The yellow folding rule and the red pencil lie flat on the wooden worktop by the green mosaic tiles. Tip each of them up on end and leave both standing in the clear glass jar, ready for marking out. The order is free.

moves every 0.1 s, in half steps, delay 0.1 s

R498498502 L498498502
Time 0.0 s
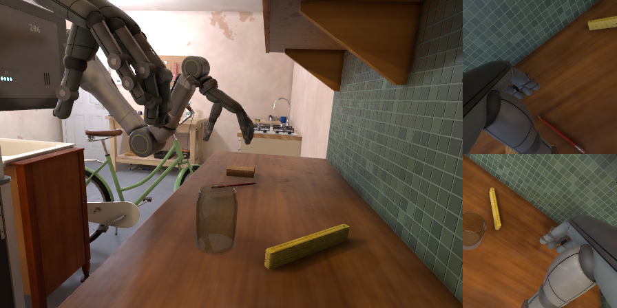C512 R461504339500600500599500485114t518487647i525624648m505625649r485625645l467623622e391513307 L500531469500600500401500515114t518513647i525376648m505376649r485375645l467377622e426541499

Lm500502500
Li498500500m500523498r500513501l500503501
Li495500500m500552482r500549492l502526508
Li494500499m502562455r502569465l507563495
R496496504 Lm503543450r503556438l509570461
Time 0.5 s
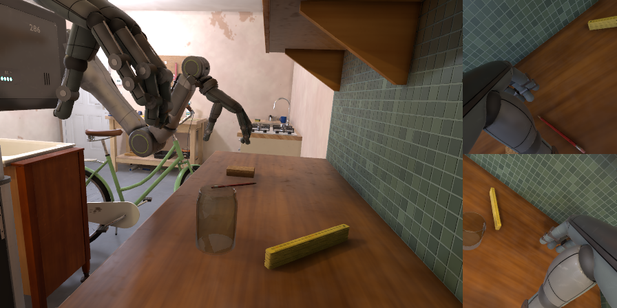C512 R462504339500600501599500486114t518487647i525624648m505625649r485625645l467623622e391513307 L500531469500600500401500515104t518513647i523376648m504405644r485398645l467387626e426541499

Lm502517467r502524447l506542446
Lm501504487r501503473l501510460
L498498504m500501493l500499486
Li499502501m500500494r500500498l500499494
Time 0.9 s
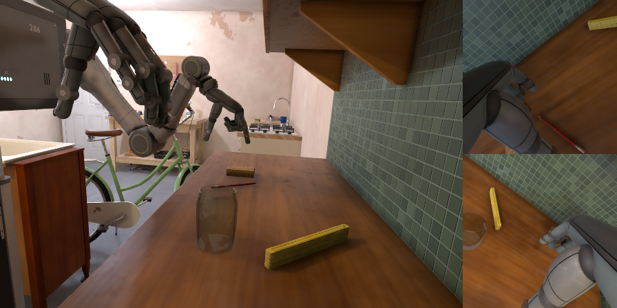C512 R461504339500600500599500486114t518487647i525624648m505625649r485625645l467623622e391512307 L500531468500600500401500515083t518513647i519376647m507448594r488452581l475455577e426541499

L508512510498508500500t500497501i499510502r500500499
L526534520498518500500t500493501i500514501m500500499
L544560532496530500500t500490501i500513500
L556576541494540502500t500490500i500510500
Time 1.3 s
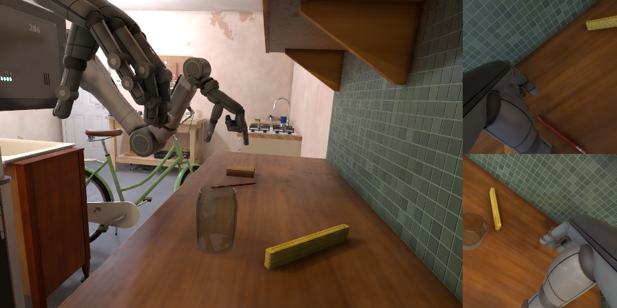C512 R461504339500600501599500486114t518487647i525624648m505625649r485625645l467623622e391513307 L502534470500600500402500520071t518507648i518389649m507448588r488452579l474454572e426541505

L556580545490546504500t500490500i500509500
L552576548486548504500t500490500i500510494
L546566544486546506500t500490499i500510487
L542556538486546506500t500490495i501509483
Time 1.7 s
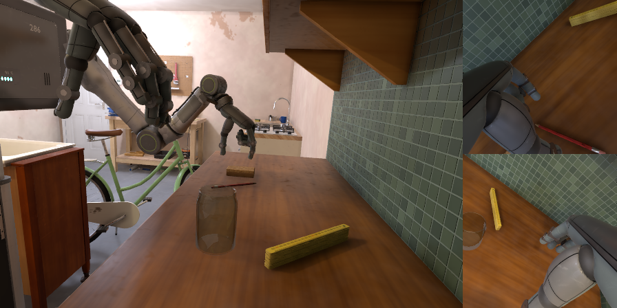C512 R461504340500600500599500486114t518487647i525624648m505625649r485625645l467623622e391512307 L510545475497600497409498542053t518496648i518401647m507448589r488452579l474454572e427541518

L538544532488546506500t500490488i502509487
L534536528490548506500t500490483i501509494
L530528524492548506500t501491485i501509498
L526520518492548506500t501491492i501510500
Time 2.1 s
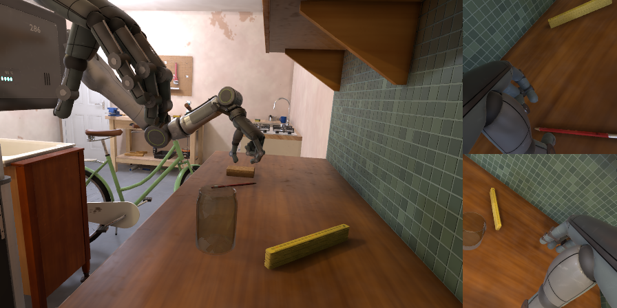C512 R461504340500600500599500486114t518487647i525624648m505625649r485625645l467623622e391512307 L517554480491599492423498564032t519481636i520414630m507448589r488452579l474454572e432536528

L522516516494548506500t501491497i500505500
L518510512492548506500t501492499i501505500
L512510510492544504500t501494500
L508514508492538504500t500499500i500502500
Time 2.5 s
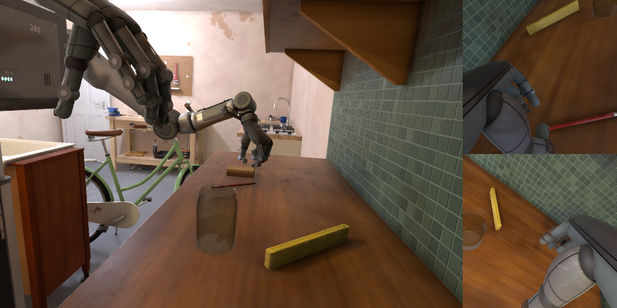C512 R461504340500600500599500486114t518487647i525624648m505625649r485625645l467623622e391512307 L521558483484598492444498583016t520470628i521423630m507448588r488452579l474454572e439526529

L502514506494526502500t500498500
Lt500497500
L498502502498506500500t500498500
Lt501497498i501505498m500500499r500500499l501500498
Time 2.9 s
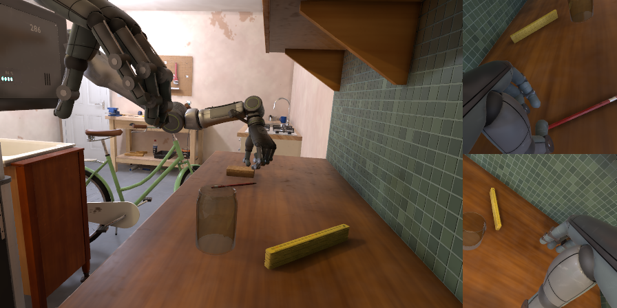C512 R461504340500600500599500486114t518487647i525624648m505625649r485625645l467623622e391512307 L522560484481598492460500592011t520465628i521425630m507448588r488452579l474454572e444520528

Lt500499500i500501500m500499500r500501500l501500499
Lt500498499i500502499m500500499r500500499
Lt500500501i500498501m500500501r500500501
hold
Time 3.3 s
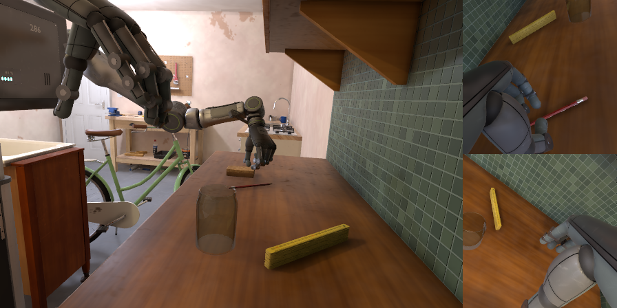C512 R461504340500600500599500486114t518487647i525624648m505625649r485625645l467623622e391512307 L522560484481598492461500592008t521463627i521426629m507448588r488452578l475454571e444520528

hold
L526500502504500492500
L552506502506500486500
L570512501510500480500
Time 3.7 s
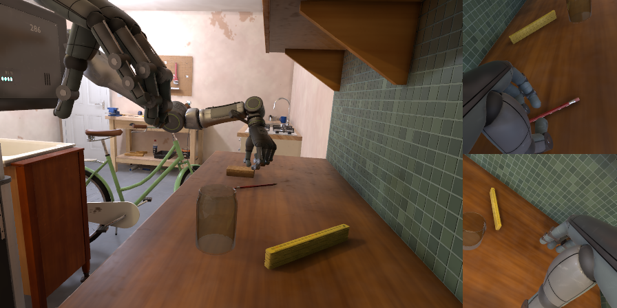C512 R461504340500600500599500486114t518487647i525624648m505625649r485625645l467623622e391512307 L523560484482598492461500592009t521463628i521425630m507448589r488452579l475454571e444519528

L568520501510500476500
L556528501512500474500
L540534504510502476500
L524540504
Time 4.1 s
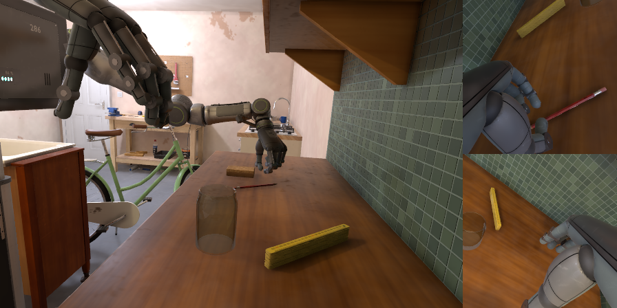C512 R462504339500600500599500486114t518487647i525624648m505625649r485625645l467623622e391512307 L535564484493600497461500592009t521463628i521425630m507448589r488452579l475454571e449512523

L514544504
L508544502502500496500
L502538500
L498530500
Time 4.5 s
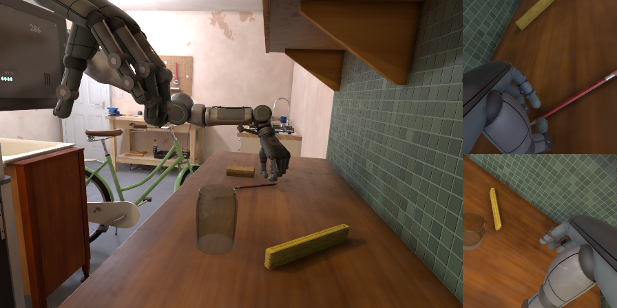C512 R461504340500600500599500486114t518487647i525624648m505625649r485625645l467623622e391512307 L539571484499600500462500592009t521463628i521425630m507448589r488452579l475454571e450511520

L496522502
hold
hold
L494500502
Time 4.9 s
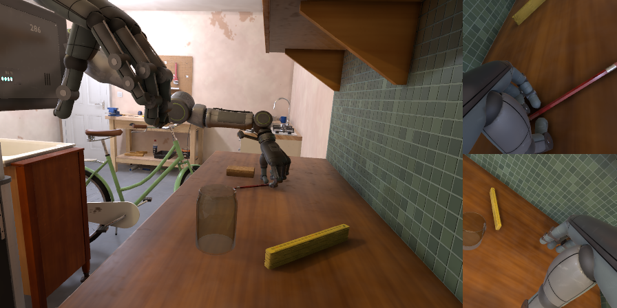C512 R461504340500600500599500486114t518487647i525624648m505625649r485625645l467623622e391512307 L540576484500600500462500592009t521463628i521425630m507448589r488452579l475454571e451509518

Li499499500
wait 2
R498498502 L494498502
L494496502t500498500i500500501
Lt500495500i500504501
hold
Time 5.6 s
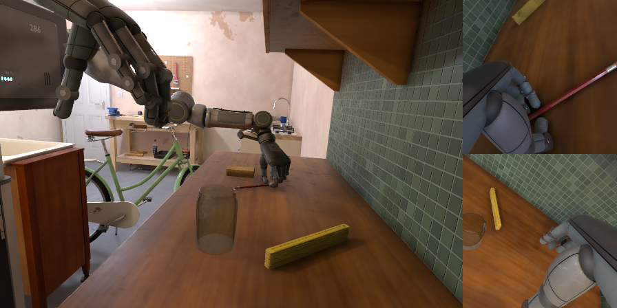C512 R461504339500600500599500486114t518487647i525624648m505625649r485625645l467623622e391512307 L540576484500600500462500592007t521462628i521425629m507448589r488452579l475454571e451510518

Li501505500
Lt500498500i501505500
Lt500498500i501505500
Lt500497500i500505500
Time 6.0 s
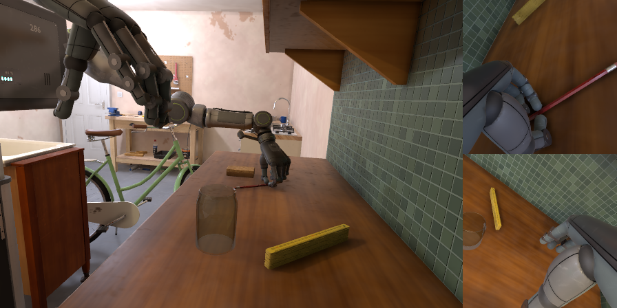C512 R461504339500600501599500486114t518487647i525624648m505625649r485625645l467623622e391512307 L540576484500600500462500592000t521458628i522432630m507448589r488452579l475454571e451510518

Lt500496500i500505500
Lt500496500i500505500
Lt500501500i500501500
Lt500499498i500502498m500500499r500500499l500500499
